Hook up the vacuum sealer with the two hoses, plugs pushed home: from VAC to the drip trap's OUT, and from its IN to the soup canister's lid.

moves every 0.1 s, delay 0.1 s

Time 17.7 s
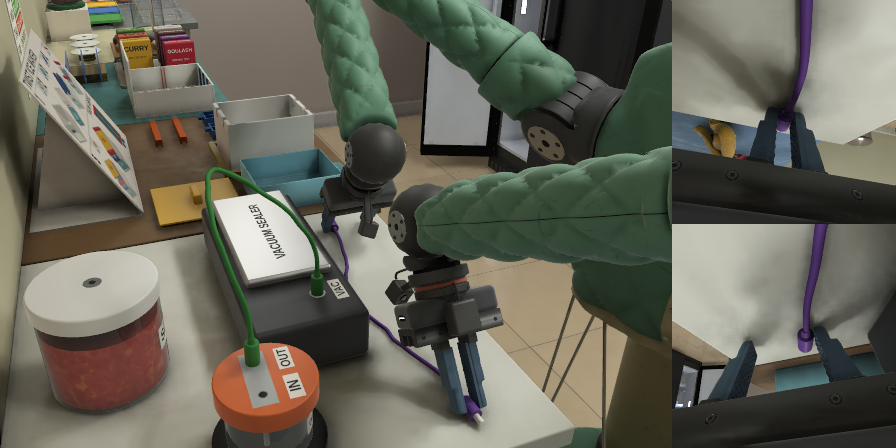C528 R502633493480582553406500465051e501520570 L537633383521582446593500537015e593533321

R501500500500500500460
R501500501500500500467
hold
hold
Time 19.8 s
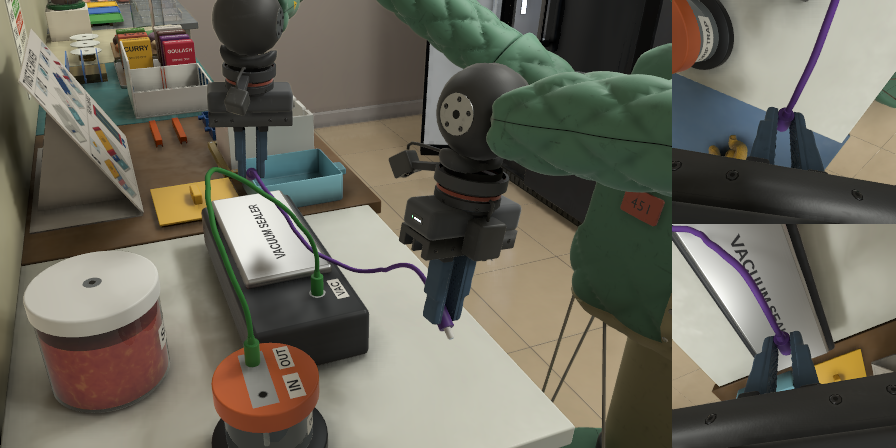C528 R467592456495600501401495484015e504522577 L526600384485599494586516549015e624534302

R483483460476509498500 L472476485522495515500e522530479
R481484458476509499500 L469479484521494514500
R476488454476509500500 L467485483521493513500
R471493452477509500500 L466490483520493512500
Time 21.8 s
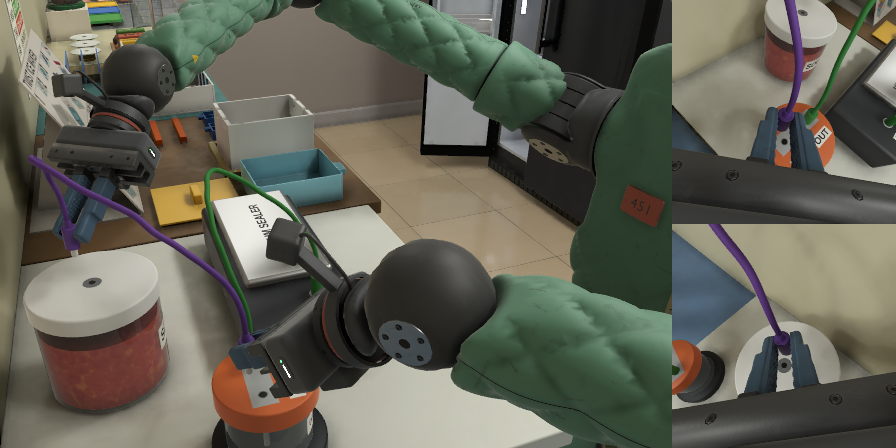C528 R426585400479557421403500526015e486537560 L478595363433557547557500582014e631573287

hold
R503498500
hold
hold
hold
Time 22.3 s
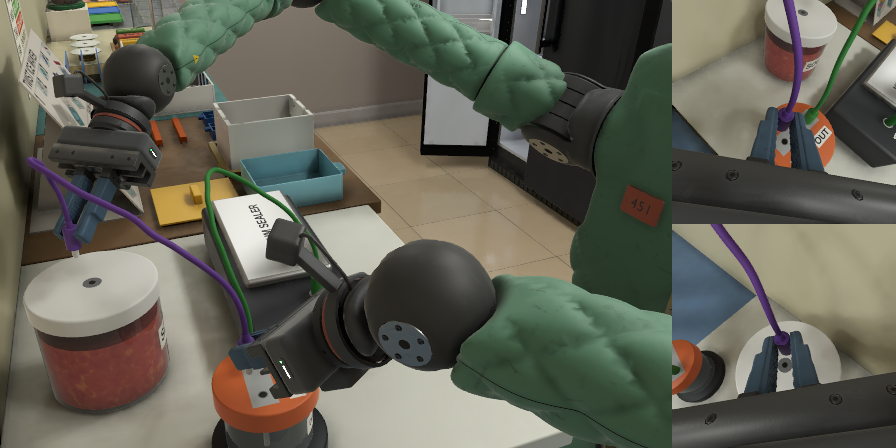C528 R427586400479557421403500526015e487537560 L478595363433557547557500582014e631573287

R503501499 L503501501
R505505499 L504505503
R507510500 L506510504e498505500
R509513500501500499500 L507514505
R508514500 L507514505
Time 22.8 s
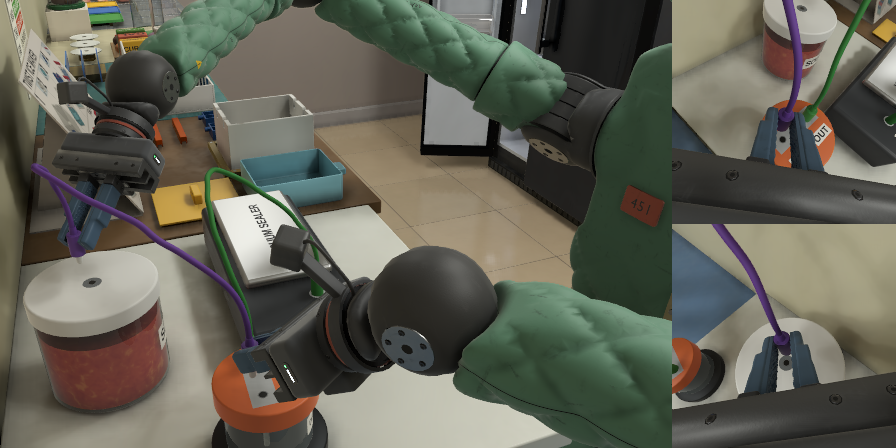C528 R428588399479557421403500526015e487537560 L479597364433557547557500582014e632574287

R505512499 L505513503
R503509499 L503509501
R502506500 L501508500
R502505500 L501506500
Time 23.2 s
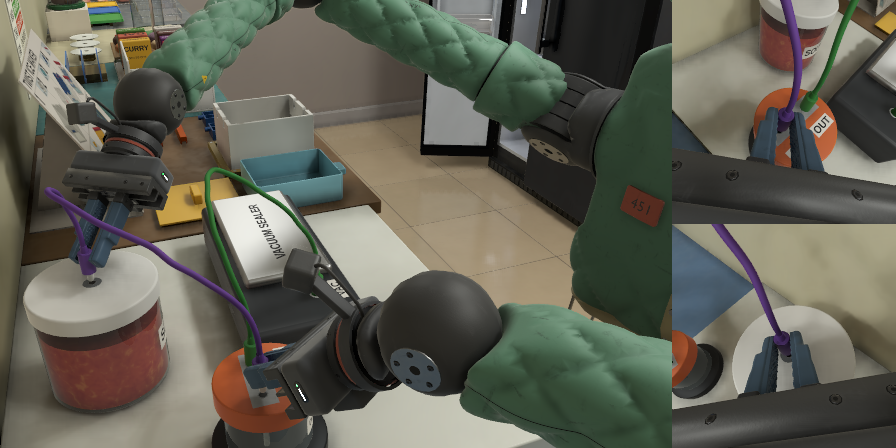C528 R430594399480558421403501526015e486537559 L481603365433557547557500582014e632575286

R501505500 L502505500
R501506500 L502505500
R501506500 L501506500
R502505500 L501506500
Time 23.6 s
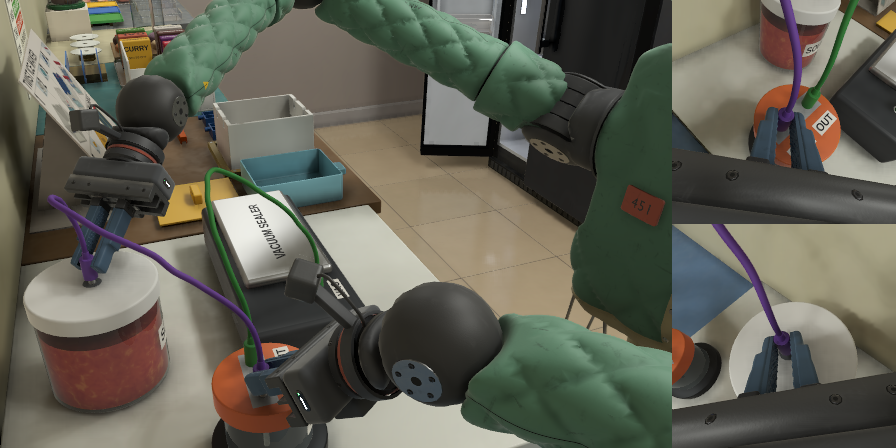C528 R430595399479557421403501526015e486537559 L481605365432557547557501582014e633577286

hold
hold
L501506500
L501509500
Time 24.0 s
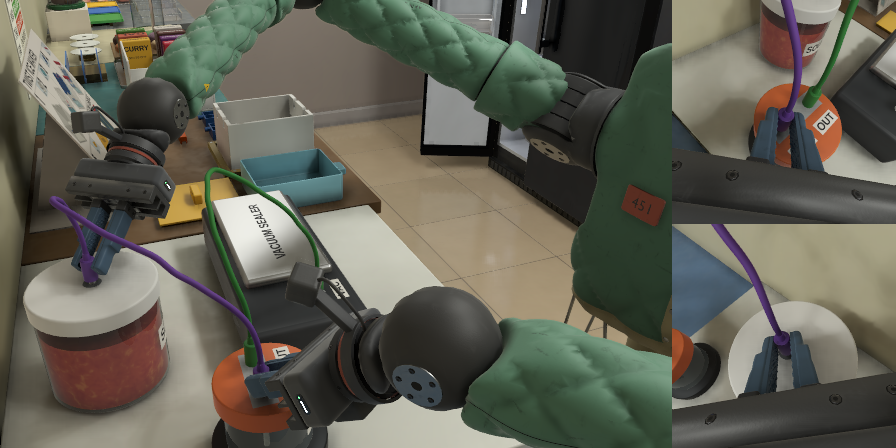C528 R430596399479557420403500526015e486537559 L481605365432556547557500582014e633577286

R502506500 L501511500
R501509500 L501513500
R501511500 L501514500
R501513500 L501512500
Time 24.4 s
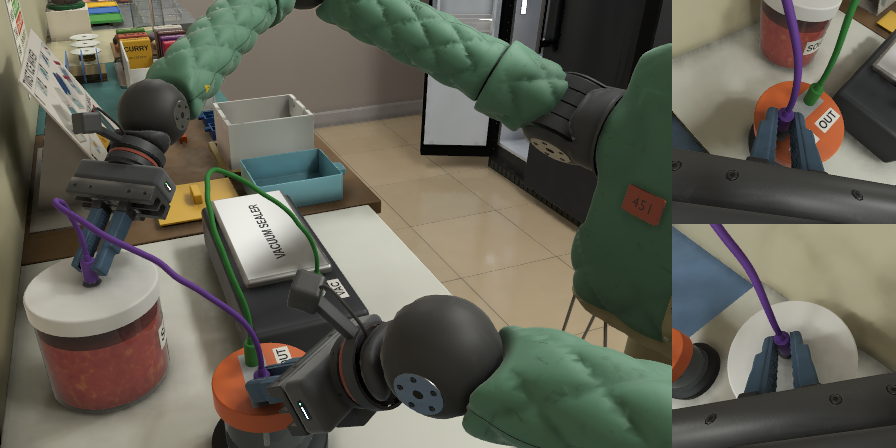C528 R430596399479556420403500526015e486538559 L481607365431555547557501582014e633579286

R501515499
R502514499
hold
hold
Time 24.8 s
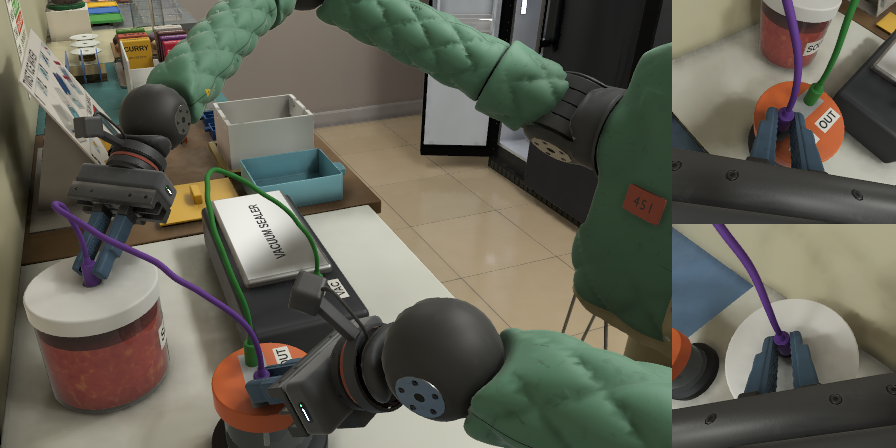C528 R430597399478555420403500526015e485538559 L481607365431555547557501582014e633579286

R501506500502500499500 L501506500499500498500
R501501500501500500500 L501501500500500500500
R501500500 L502500500
R502499500500500500517 L502499500499500500518
hold
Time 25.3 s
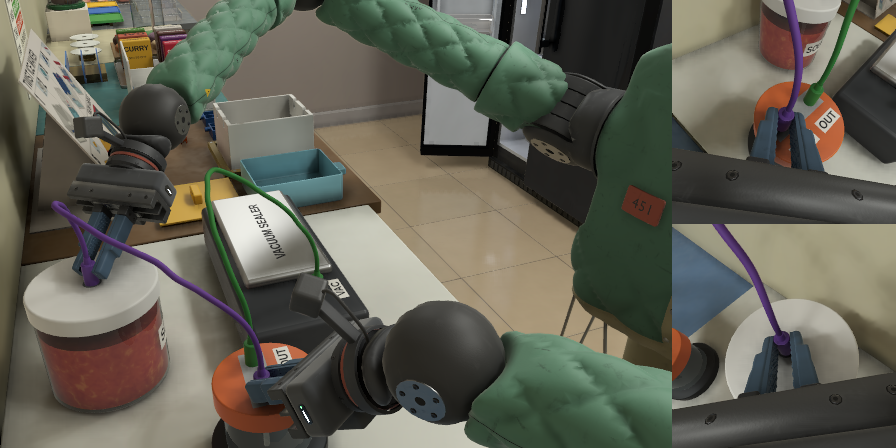C528 R429597399479556420403500526015e486538559 L481607365431554548557500582014e633580285

hold
hold
hold
hold
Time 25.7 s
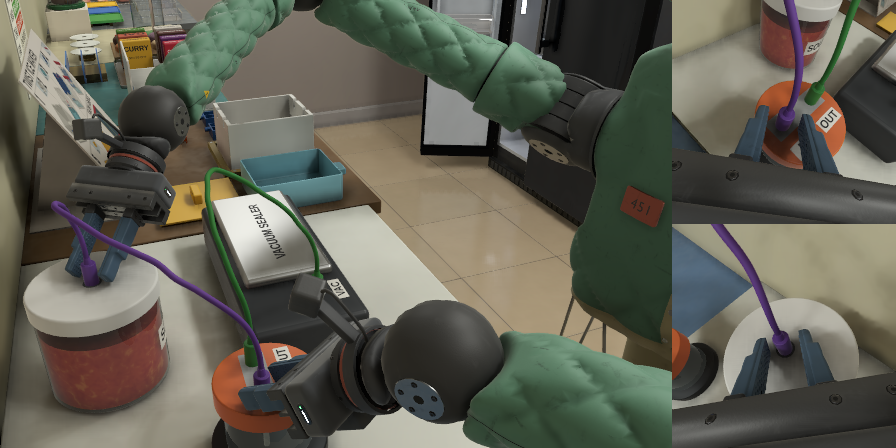C528 R429598399479555419403501526032e486538560 L481607365431555547557501582032e633579285

R502498500
R502497501e495507495 L502498499
R502495503e496507498 L504496498e499500500
R504492507e498506502 L507492496
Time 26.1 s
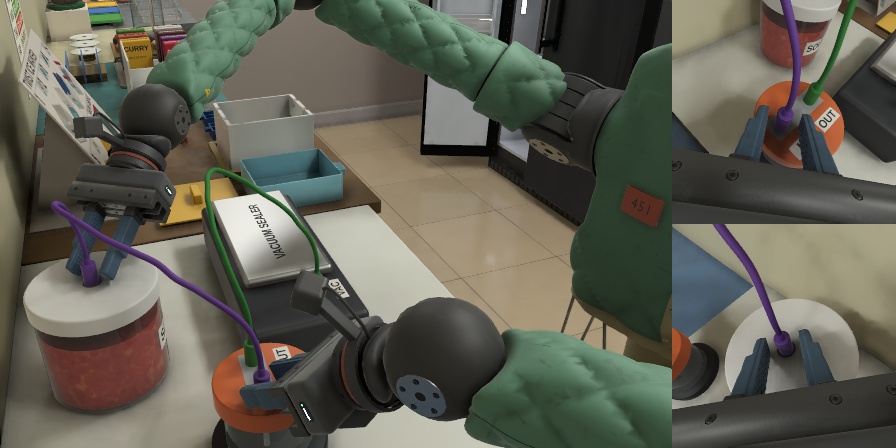C528 R429597400479555419403501526032e486538560 L481607365431555547557501582032e634579285

R505489510e499506505 L511488494
R506484515e502506510 L515485491
R507478519e504505514 L518479488
R508472523e506505518 L521473487
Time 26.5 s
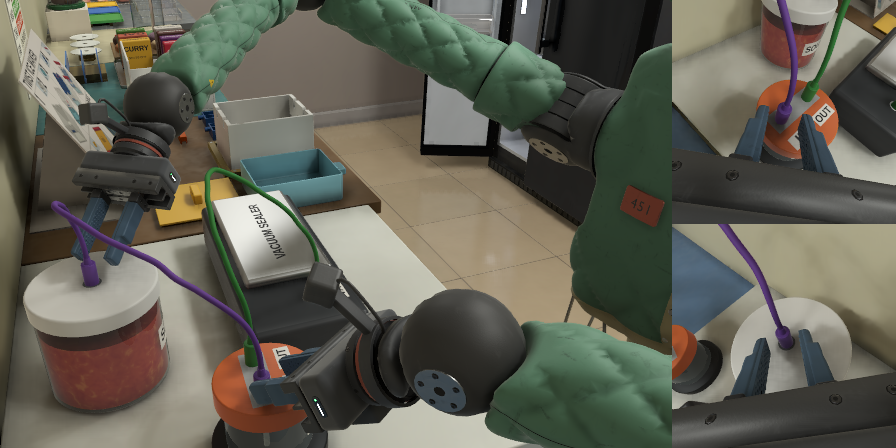C528 R431593404479555419403501526032e488539565 L485603363431555547557501582032e638577284

R508470524e507506519 L522469486
R507473521e506505515 L520473488
R506477517e504505511 L516478489
R505483511 L511484492
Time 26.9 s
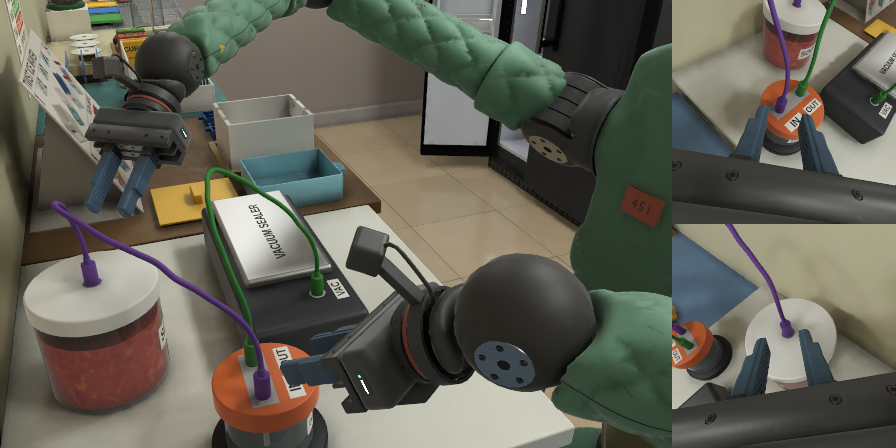C528 R433582413478555419403500526032e492540575 L493592358431555547557501582032e647574283

R503489507 L507491495
R502495503 L504495498
hold
hold
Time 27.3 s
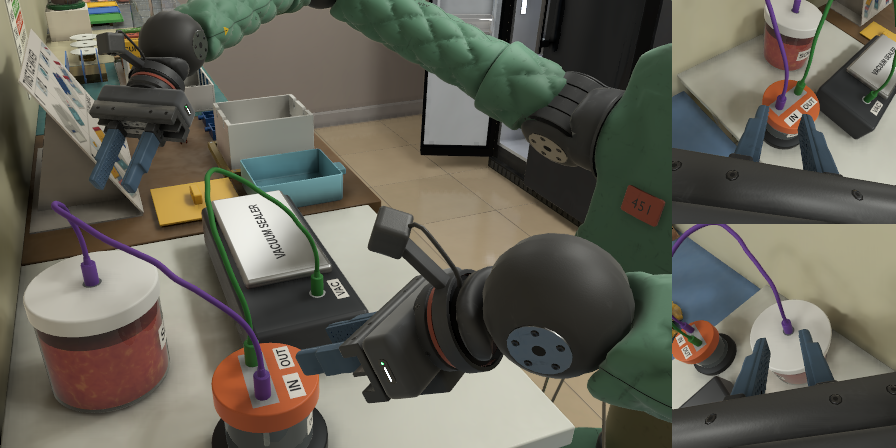C528 R434578417479555419403501526032e494541578 L496588355431555547557501582032e650573282

hold
hold
hold
hold
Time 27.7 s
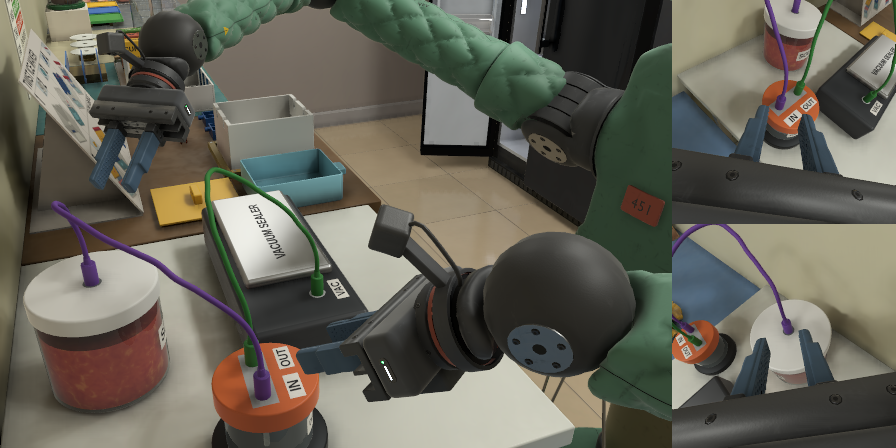C528 R434578417479555419403501526032e494541578 L496588355431555547557501582032e650573282

hold
hold
hold
hold
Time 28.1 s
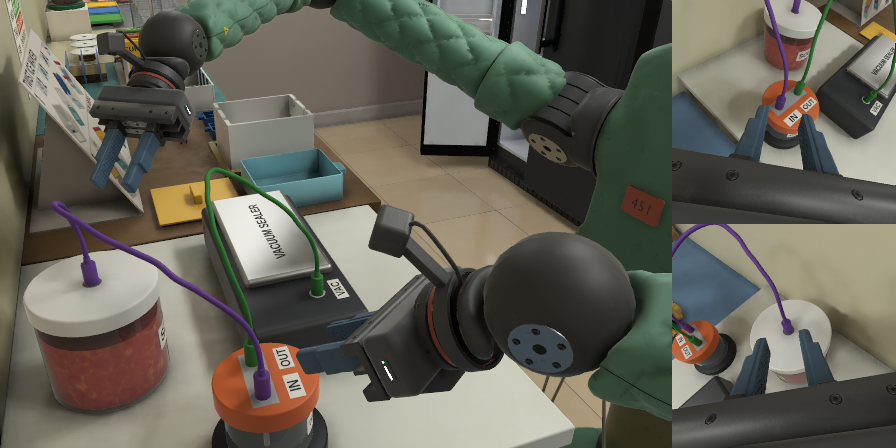C528 R434578417479555419403501526032e494541578 L496588355431555547557501582032e650573282

done
